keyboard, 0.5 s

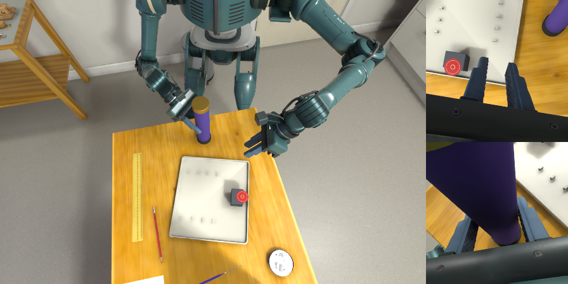R -52 675 412, 67 60 -44, -55 1 -83, 48. L 92 599 281, -58 81 -7, 11 16 98, 24. Base. Camera 778, -2 89 45, 100 2 0

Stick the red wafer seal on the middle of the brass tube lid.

R> x9 L> d56 f57 s63 i33 q37 j17
